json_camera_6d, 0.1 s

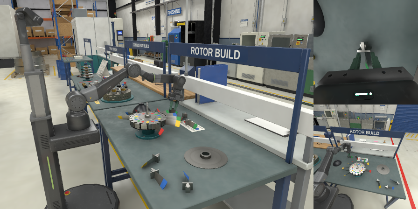R 125 32 1777, -20 96 20, 91 11 41, 30. Base. Camera 593, -3 -96 -29
{"arm": {"position": [0.125, 0.032, 1.777], "rotation": [-0.367, -0.262, 0.893, 0.908, 0.110, 0.405], "gripper": 0.030}, "base": [0.000, 0.000, 0.000]}

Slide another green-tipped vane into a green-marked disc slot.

{"arm": {"position": [0.122, 0.045, 1.780], "rotation": [-0.367, -0.262, 0.893, 0.908, 0.109, 0.405], "gripper": 0.030}, "base": [0.000, 0.000, 0.000]}
